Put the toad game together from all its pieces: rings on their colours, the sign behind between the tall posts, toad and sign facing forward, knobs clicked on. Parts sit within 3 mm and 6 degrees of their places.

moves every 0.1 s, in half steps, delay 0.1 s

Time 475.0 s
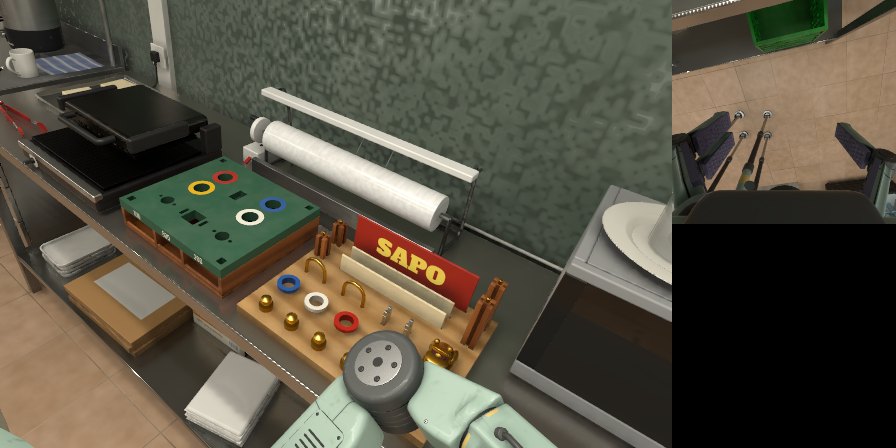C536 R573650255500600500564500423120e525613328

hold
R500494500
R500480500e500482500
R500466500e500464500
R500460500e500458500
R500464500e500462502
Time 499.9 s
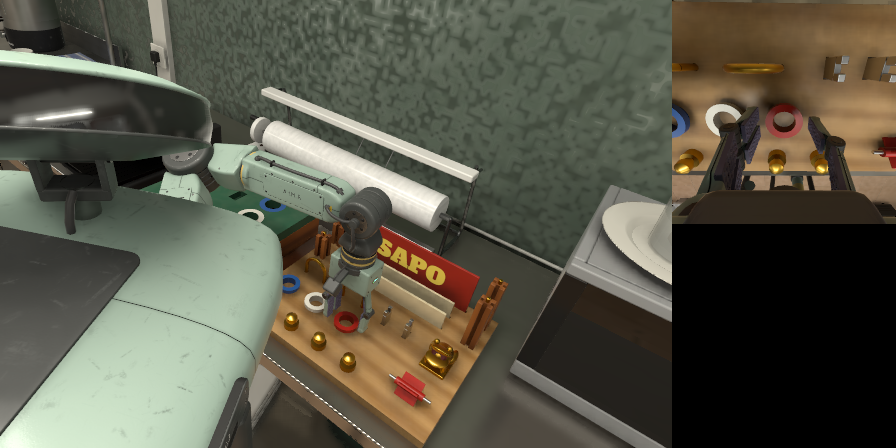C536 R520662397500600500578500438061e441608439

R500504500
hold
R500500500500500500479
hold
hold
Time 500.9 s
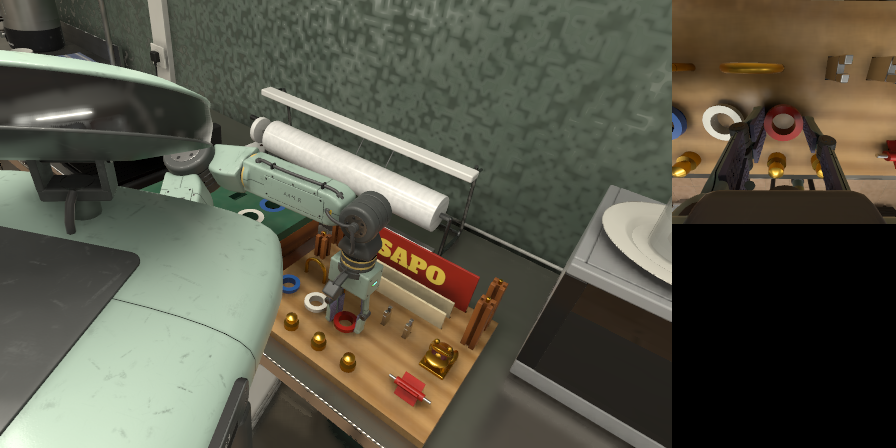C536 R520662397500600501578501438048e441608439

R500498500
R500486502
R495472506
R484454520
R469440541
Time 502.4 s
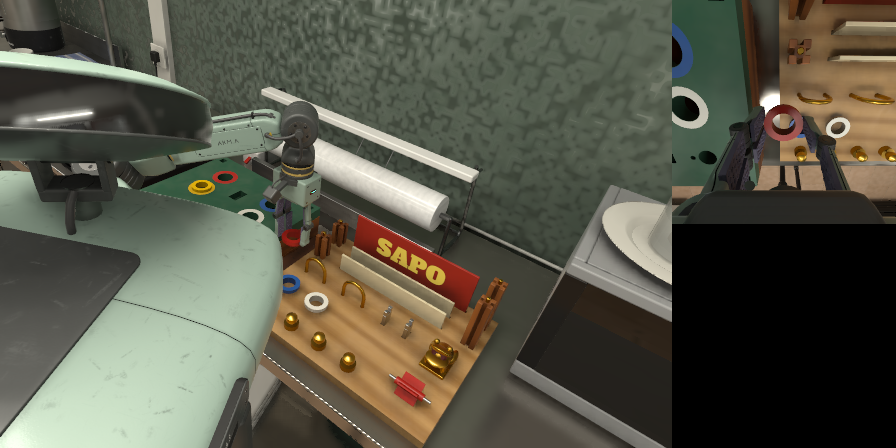C536 R487642442500600500578500438048e401609426

R435492591e469484472
R433488591e479498486
R433490591e487510494
R433490591e494508499
R436490589e502506504
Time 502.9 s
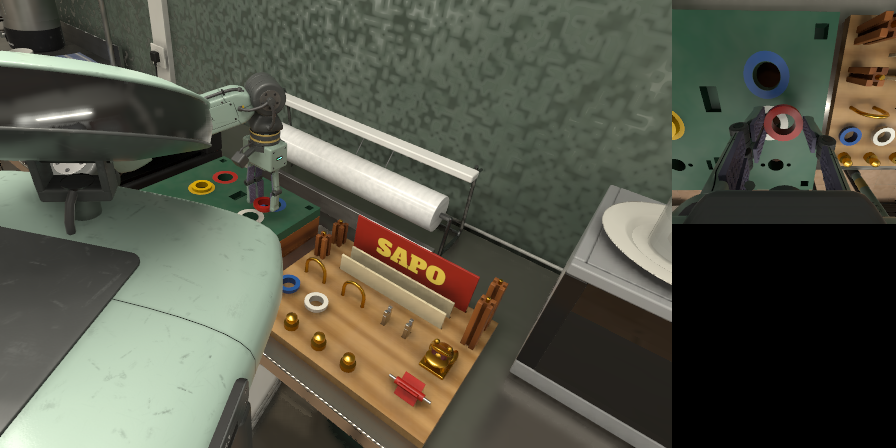C536 R468639467500600499578499438048e395609422

R438492590e506488499
R438496590e512480499
R435496591e517486506
R438502588e522500517
R444510582e526508521
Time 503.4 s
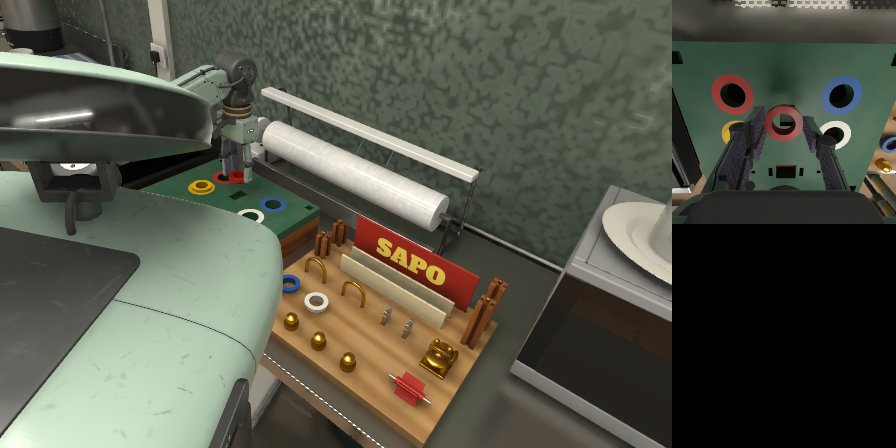C536 R450637491500600499578499438048e399607424

R458522566
R473532543
R487532523
R499526508
R502514500
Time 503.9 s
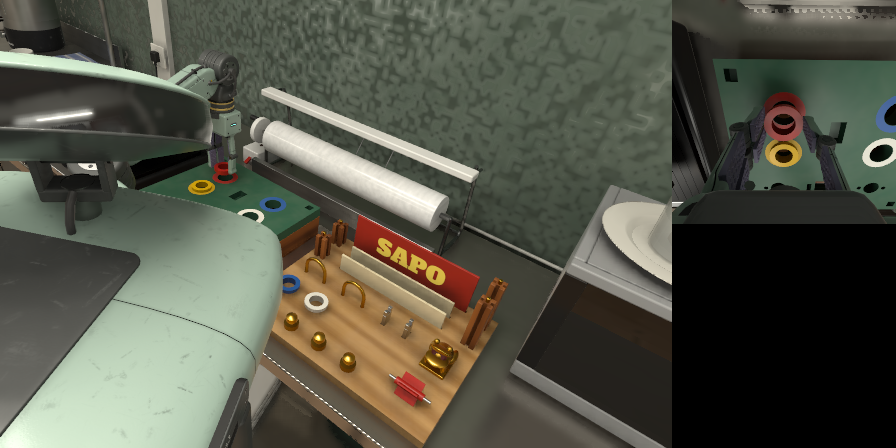C536 R441644504500600500578500438048e401611427

R502506498
hold
hold
hold
R500502500
R502506500
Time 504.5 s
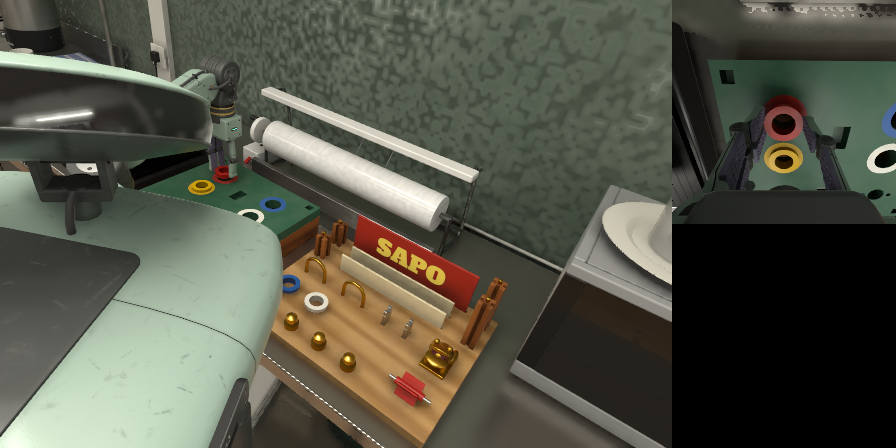C536 R441645504500600500578500438048e401611427

R502508500
R502510500
R500510500
R500512500
R500510500
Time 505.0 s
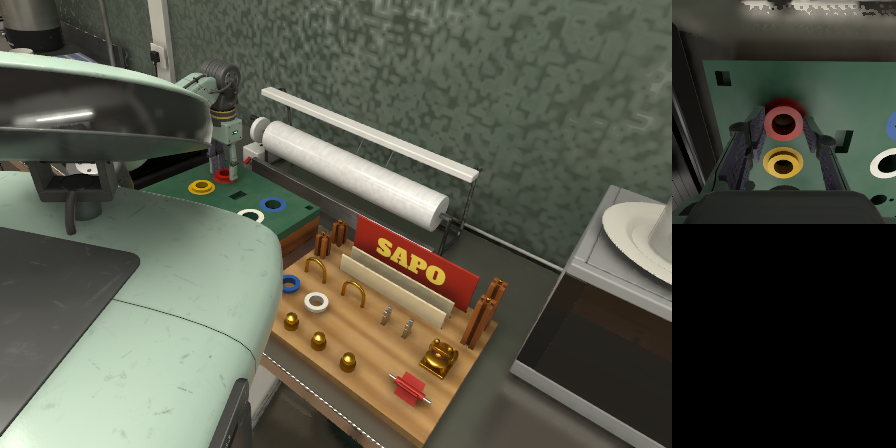C536 R441648504500600500578500438048e400613427

R500508500
R500506500
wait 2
R500504500
R500502500500500500510
R500500500500500500507
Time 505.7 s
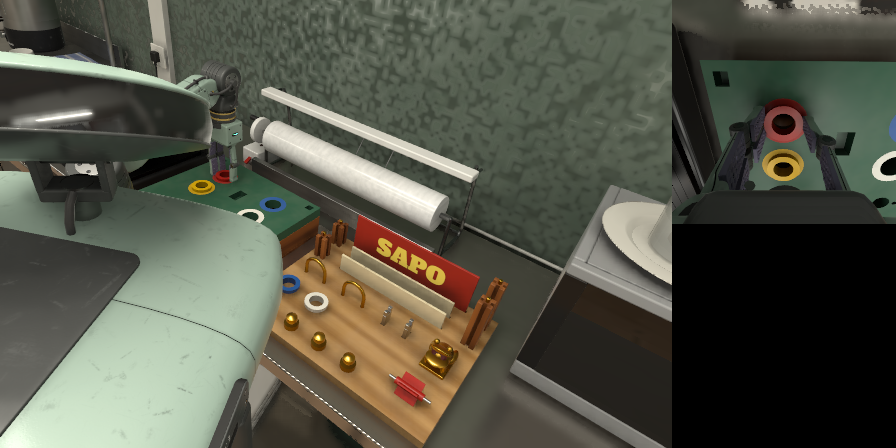C536 R441648504500600501578501438049e400613427

hold
hold
R500498498500500500507
R500490498
R505480492500500500507e502484496
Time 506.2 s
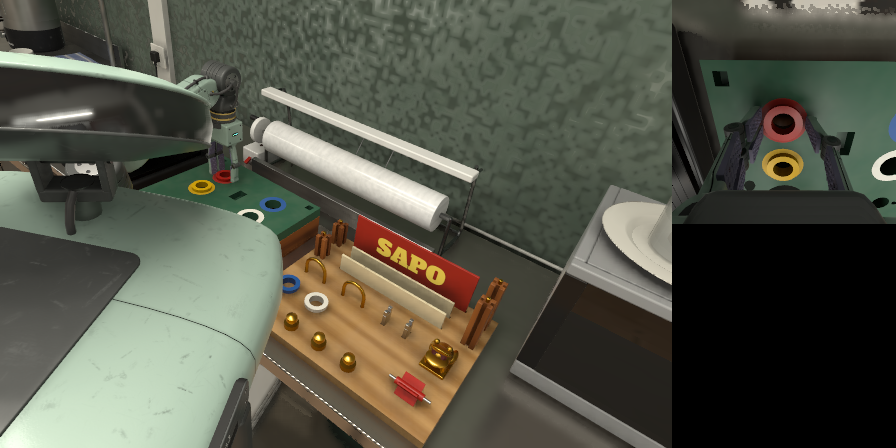C536 R442647503500600500578500438063e400613427

R519472472e495480489
R534472449e486482482
R546480431e478486479
R556490418e476490479
R558496414e480492482
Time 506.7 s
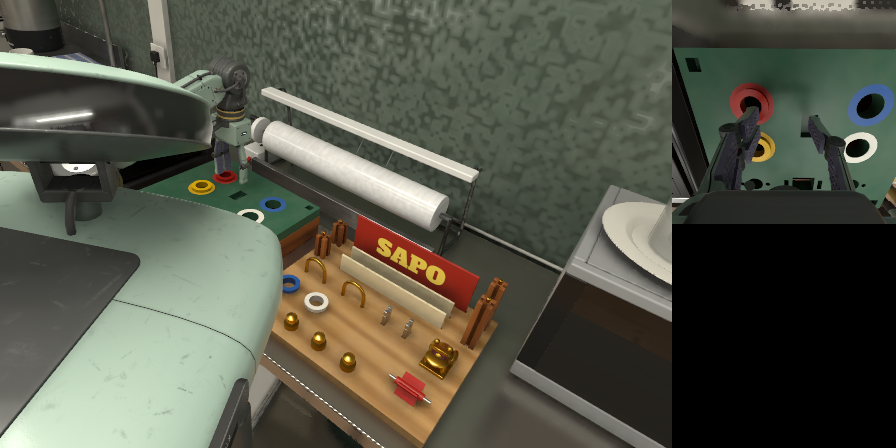C536 R452642489499600501578501438063e396608423

R558500414e486492484
R556502414e489492489
R556504414e493492491
R558506412e499490494
R560506412496500498500e504490498
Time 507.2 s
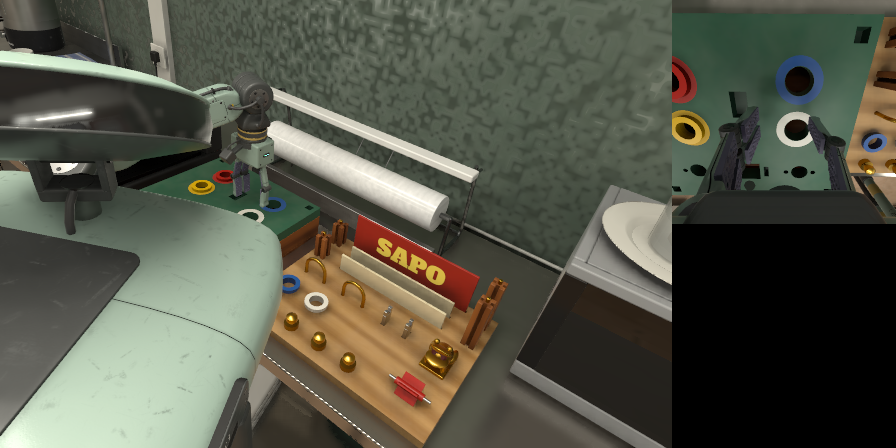C536 R467642465499600501578502438063e393605419

R558506414e510488501
R558506414e514486504
R560506412e519484506
R562506412e523480507
R560508414e531486514
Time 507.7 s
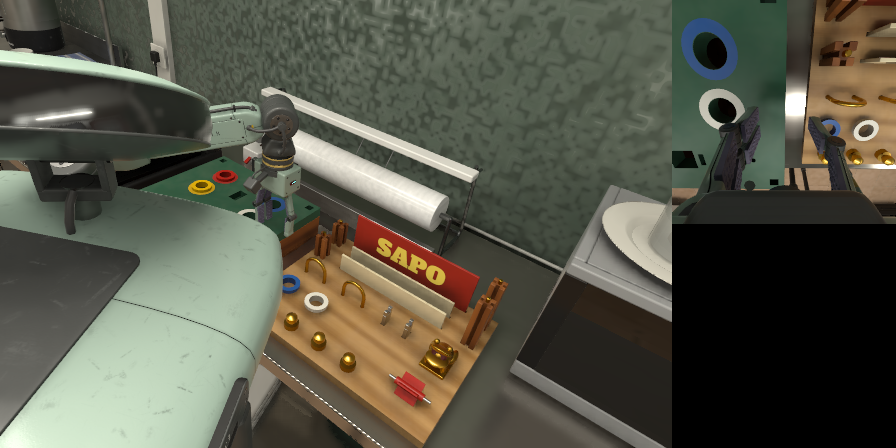C536 R485644439500600501579501438063e397601420

R560508412e541506531
R558512414e547508533
R558518416e554512538
R555524420e560516539
R551534425e559508531
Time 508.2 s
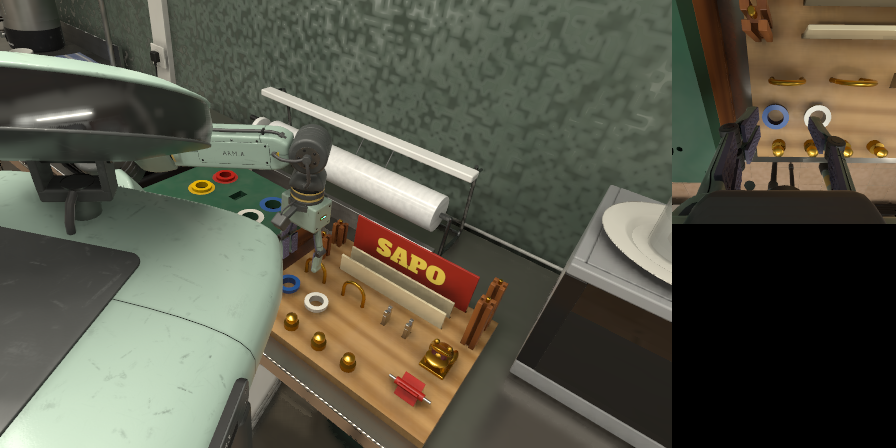C536 R499648418500600501578500438063e411602429

R536540446e545512525
R524540466e537536530
R512534483e519540524
R505526494
hold
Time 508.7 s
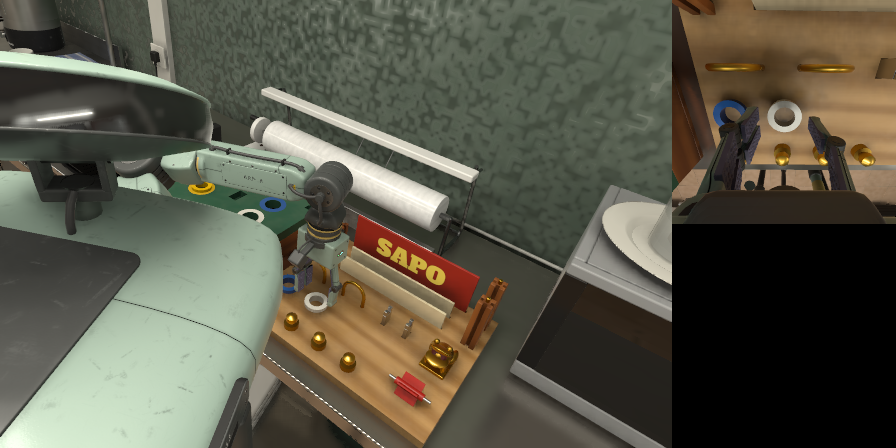C536 R505658409500600500578500438063e419608435

R500502500
hold
hold
R500510500
R500518500
R500518500
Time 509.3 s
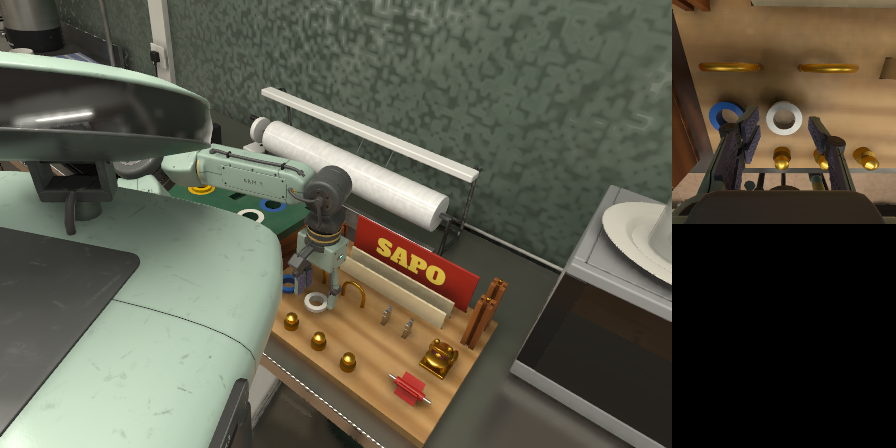C536 R505660409500600500578500438063e419609435

R500514500500500502496
R500508500
R500504500
R500502500
hold
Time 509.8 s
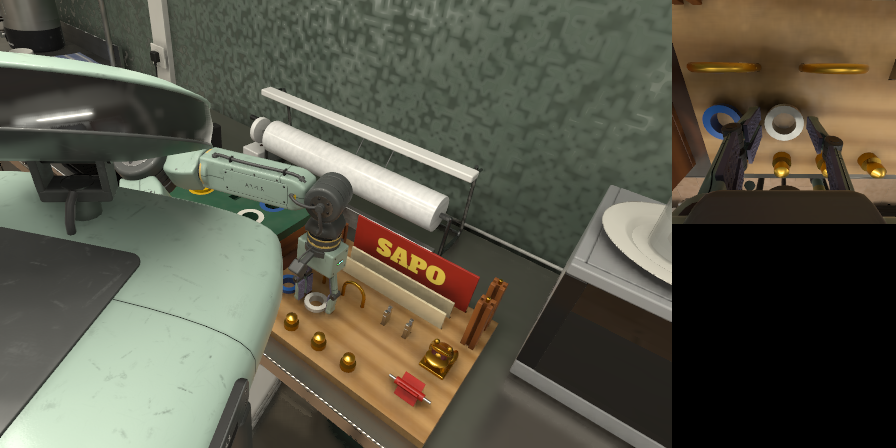C536 R505662409500600500578500438059e419610435

R500500500500500500479
hold
hold
hold
hold
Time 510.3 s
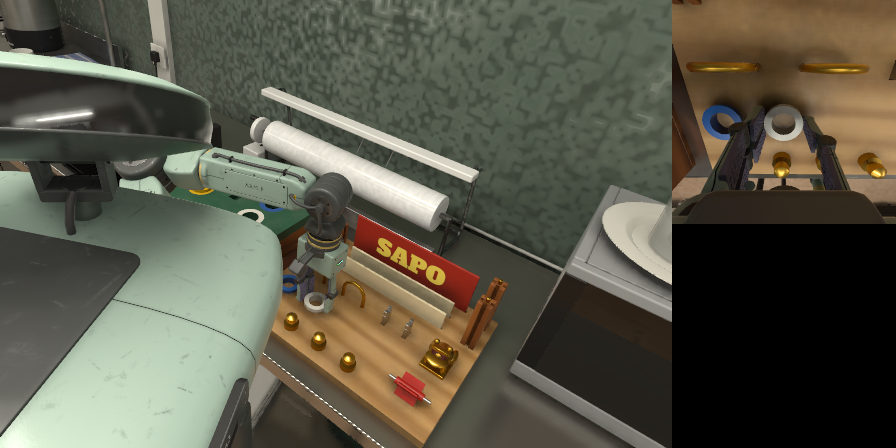C536 R505662409500600500578500438048e419610435

hold
hold
hold
R500498500
R500488502
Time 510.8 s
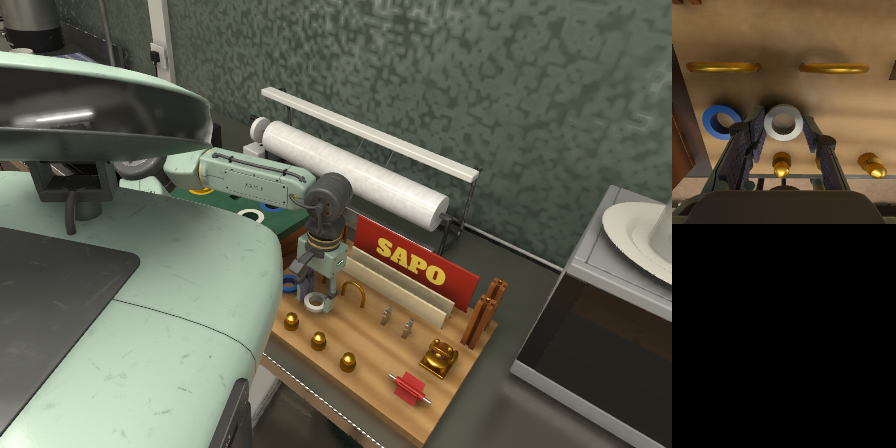C536 R505662409500600500578500438048e419610435

R495474506
R481458522
R467446541
R453444561
R444452572500500500500e440506475
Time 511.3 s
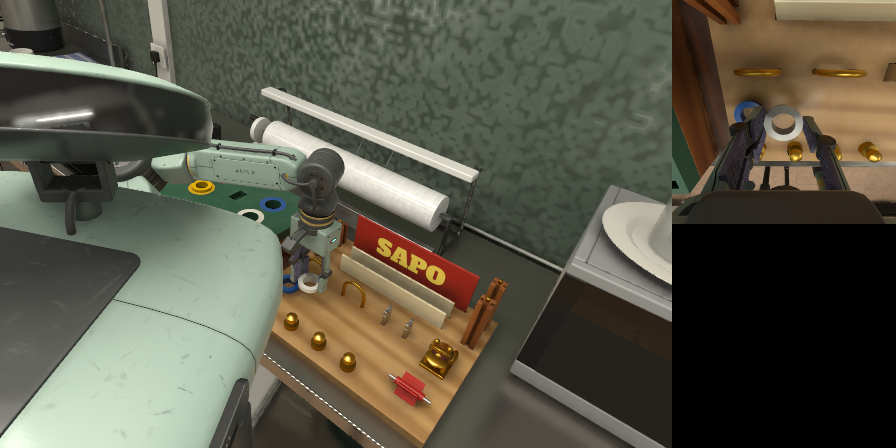C536 R497649420500600500578500438048e411610432

R439460578e441504471
R439464580e444484461
R436466583e448484462
R435470581e457492469
R434476583e462482465
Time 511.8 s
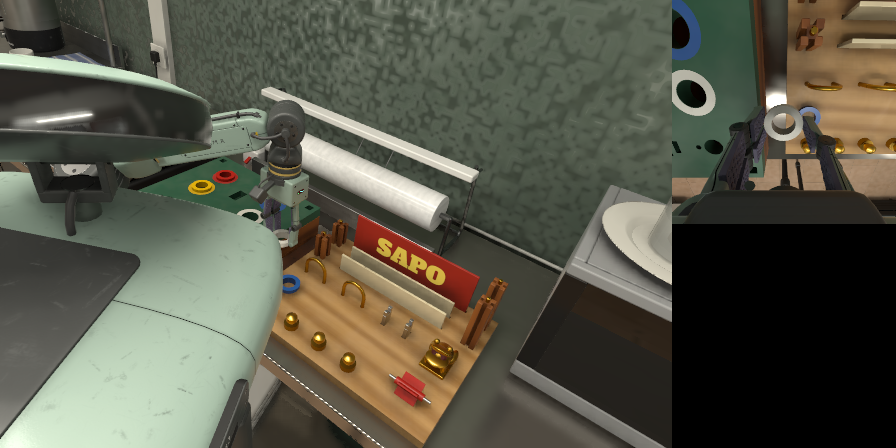C536 R481640440500600499578499438047e397608423

R437480581e471484471
R439488580e476502481
R443500574e481512490
R458518556e483502488
R474532533e486492484
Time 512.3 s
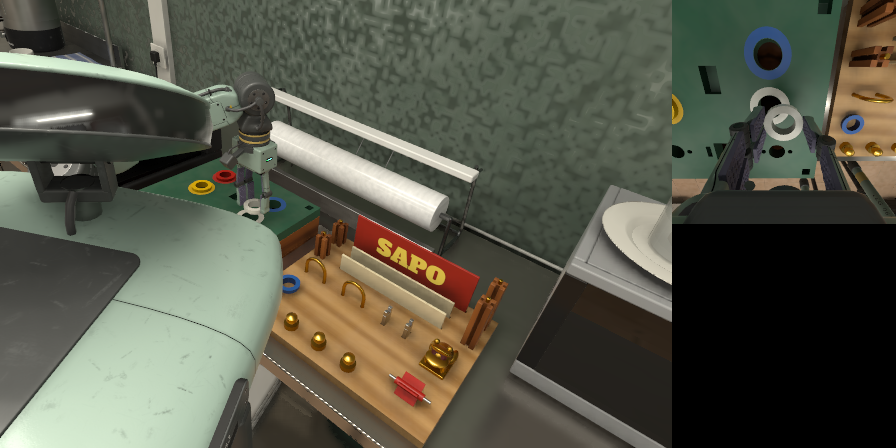C536 R465640460500600499578499438048e390608418

R488532517e489496489
R497524506e492506495
R502514500e496506500
hold
R500502500
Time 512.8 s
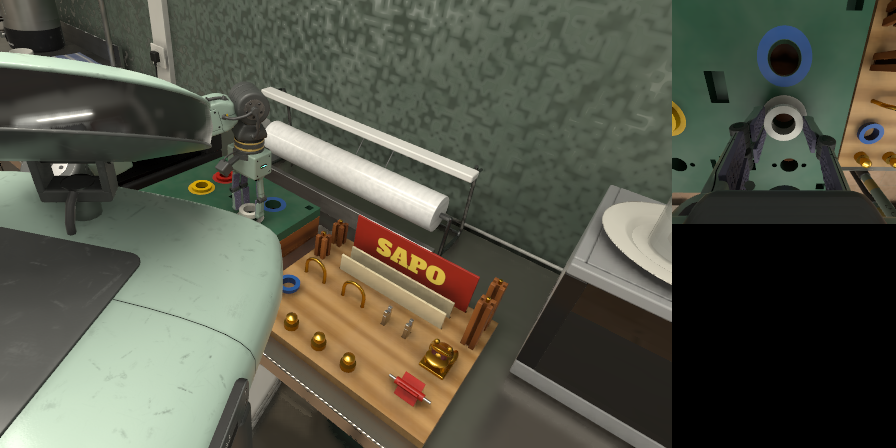C536 R464645461500600500578500438048e389608417

R500502500
hold
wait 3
R500504500
R500506498
R500508498
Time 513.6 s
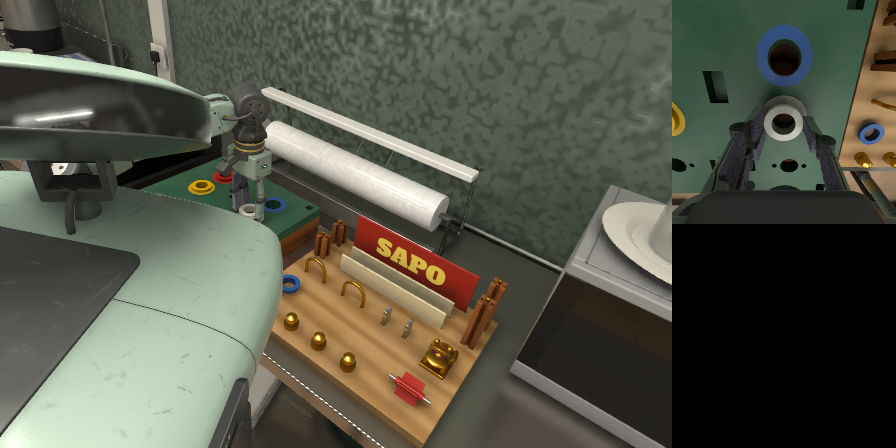C536 R464645461500600500578500438047e389608417

R500510500
R500512500
R500512500
R500508502
R500506502
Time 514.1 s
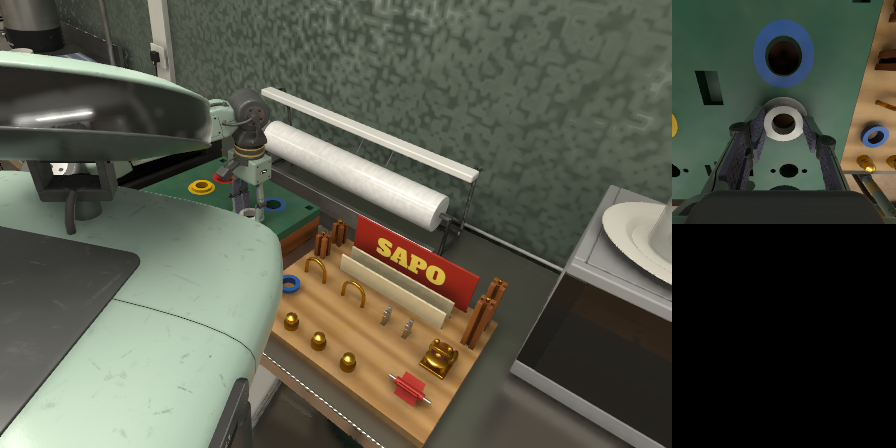C536 R464648461500600500578500438048e388610417

hold
hold
R500504500
R500502500500500500510
R500502500500500500507
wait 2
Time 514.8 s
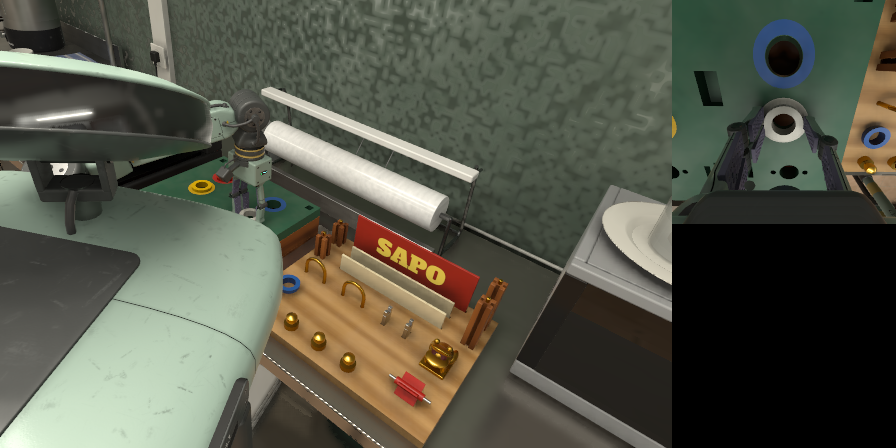C536 R464648461500600500578500438055e388610417

R500496500500500500507
R502488496
R507478489500500498507
R522476466
R539478442e511474495
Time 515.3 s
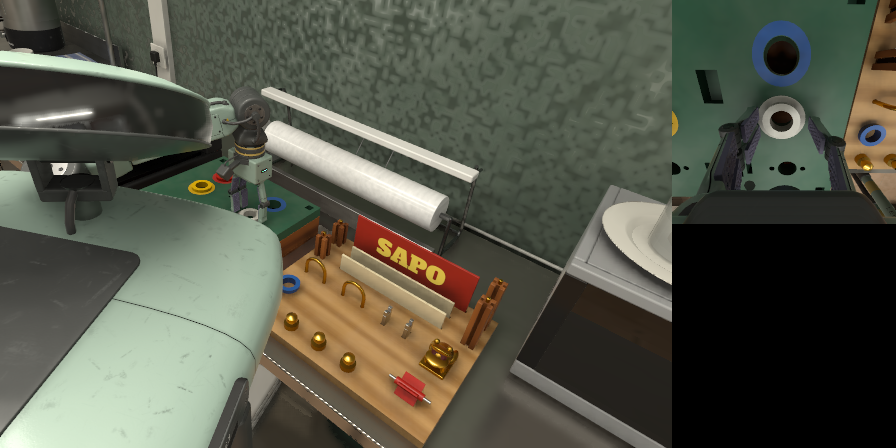C536 R465645459501600500579500438063e389608417

R551486421e515470496
R558496412e518474502
R559506408e523476507
R559514408e527478509
R556526414498500500500e531502526
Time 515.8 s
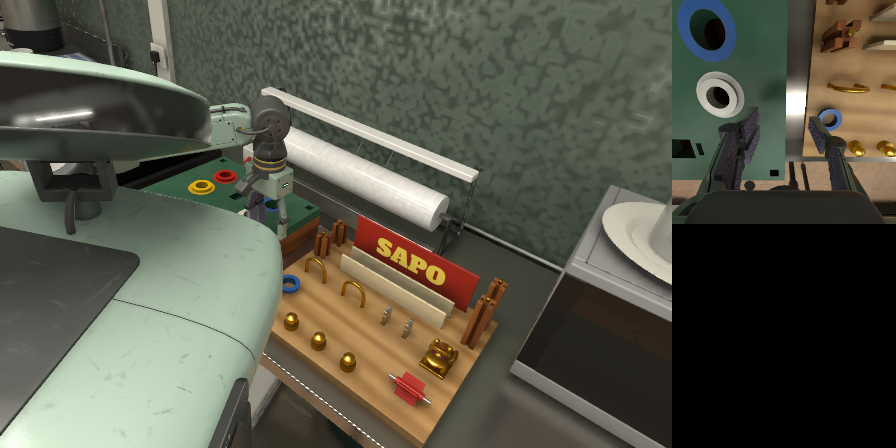C536 R480644437500600501579500438063e394600417

R551540423e536524540
R536552446
R520554468
R510542485
R502528496
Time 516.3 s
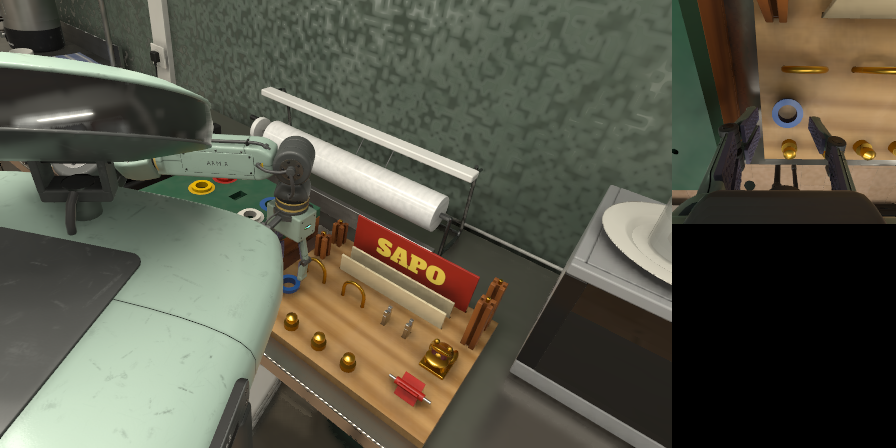C536 R490656421500600500579500438063e400605424

R500512500
R500504500
hold
hold
R500510500
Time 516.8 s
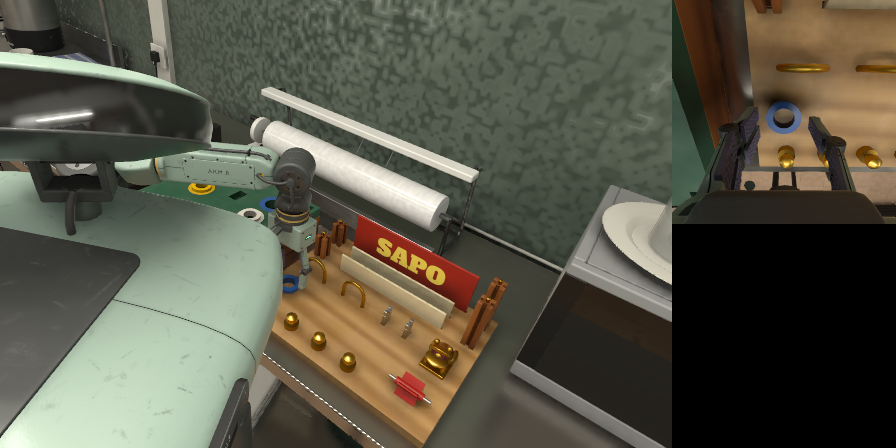C536 R490658421500600500579500438063e400606424

R500518500
R500518500
R500514500500500500496
hold
R500504500
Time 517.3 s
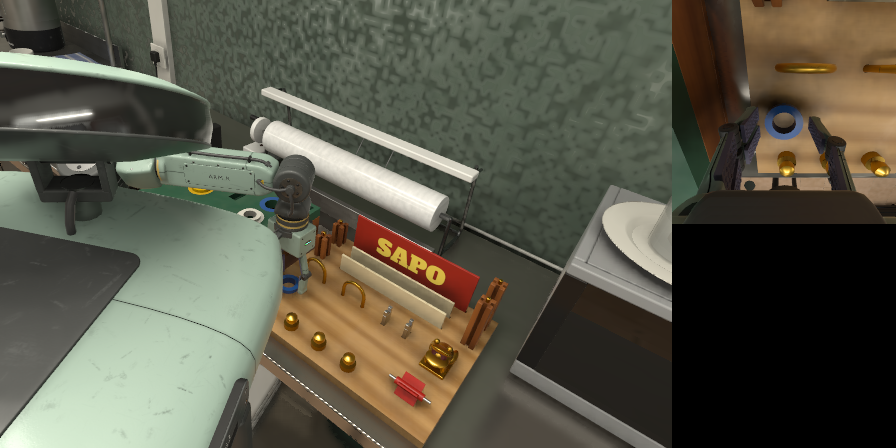C536 R490662421500600500578500438059e400608425

R500502500500500500479
hold
hold
hold
hold
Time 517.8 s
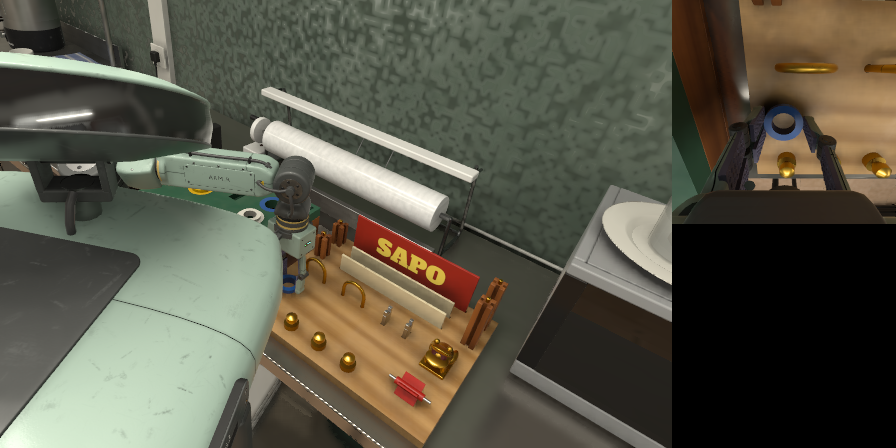C536 R490662421500600500578500438048e400608425

hold
hold
hold
R500498500
R500488500
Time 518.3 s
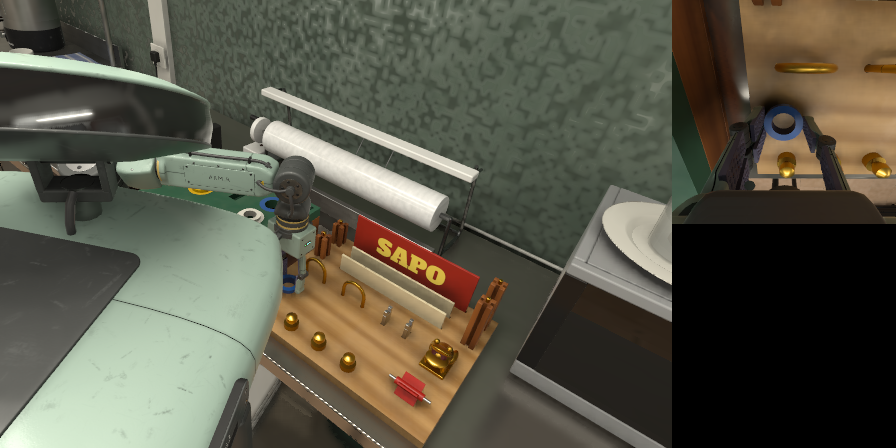C536 R490662421500600500578500438048e400608425

R500474502
R496454514
R493438527e497478488
R486434549e497480488
R482438570e497488492
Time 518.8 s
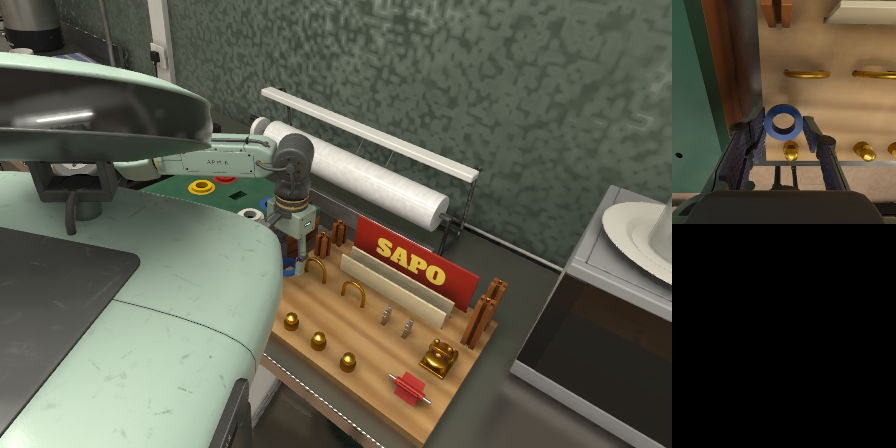C536 R488647429500600499578499438048e399604423

R478448584
R478460590
R477470594
R475476598e509500507
R475482600e511500507
